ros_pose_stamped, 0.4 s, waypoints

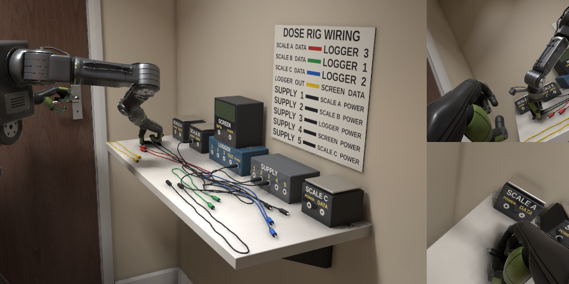R 557 -334 -3, 18 13 -97, 75 -66 5, 10, tips 17 29 106, 18 65 108, 6 43 74, -10 40 66, -21 39 59. L 409 -64 168, 40 -71 -59, -42 43 -80, 9, tips 18 -30 106, 17 -65 108, 6 -43 74, -10 -40 66, -22 -39 60. Base. Camera -1178 -1131 504, 93 28 -25, 29 -96 1
right_pose: {position: {x: 0.5570, y: -0.3337, z: -0.0033}, orientation: {x: -0.905, y: -0.409, z: -0.112, w: 0.023}}
right_gripper: {position: 0.0096}
right_thumb: {thumb_x: 0.0170, thumb_y: 0.0294, thumb_z: 0.1063}
right_index: {index_x: 0.0175, index_y: 0.0647, index_z: 0.1077}
right_middle: {middle_x: 0.0060, middle_y: 0.0433, middle_z: 0.0742}
right_ring: {ring_x: -0.0097, ring_y: 0.0398, ring_z: 0.0656}
right_little: {little_x: -0.0214, little_y: 0.0392, little_z: 0.0592}
left_pose: {position: {x: 0.4092, y: -0.0641, z: 0.1683}, orientation: {x: -0.293, y: 0.841, z: -0.448, w: 0.081}}
left_gripper: {position: 0.0092}
left_thumb: {thumb_x: 0.0176, thumb_y: -0.0298, thumb_z: 0.1061}
left_index: {index_x: 0.0175, index_y: -0.0646, index_z: 0.1080}
left_middle: {middle_x: 0.0062, middle_y: -0.0434, middle_z: 0.0741}
left_ring: {ring_x: -0.0098, ring_y: -0.0400, ring_z: 0.0661}
left_little: {little_x: -0.0216, little_y: -0.0393, little_z: 0.0595}
base: {forward: 0.0000, left: 0.0000, turn_left: 0.000}

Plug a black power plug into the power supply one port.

right_pose: {position: {x: 0.5564, y: -0.3346, z: -0.0054}, orientation: {x: -0.906, y: -0.408, z: -0.111, w: 0.023}}
right_gripper: {position: 0.0036}
right_thumb: {thumb_x: 0.0174, thumb_y: 0.0338, thumb_z: 0.1067}
right_index: {index_x: 0.0175, index_y: 0.0597, index_z: 0.1077}
right_middle: {middle_x: 0.0060, middle_y: 0.0435, middle_z: 0.0739}
right_ring: {ring_x: -0.0097, ring_y: 0.0398, ring_z: 0.0657}
right_little: {little_x: -0.0208, little_y: 0.0389, little_z: 0.0584}
left_pose: {position: {x: 0.4091, y: -0.0642, z: 0.1684}, orientation: {x: -0.292, y: 0.841, z: -0.448, w: 0.082}}
left_gripper: {position: 0.0091}
left_thumb: {thumb_x: 0.0176, thumb_y: -0.0299, thumb_z: 0.1058}
left_index: {index_x: 0.0173, index_y: -0.0646, index_z: 0.1072}
left_middle: {middle_x: 0.0061, middle_y: -0.0434, middle_z: 0.0738}
left_ring: {ring_x: -0.0098, ring_y: -0.0404, ring_z: 0.0659}
left_little: {little_x: -0.0214, little_y: -0.0393, little_z: 0.0595}
base: {forward: 0.0001, left: -0.0002, turn_left: 0.000}
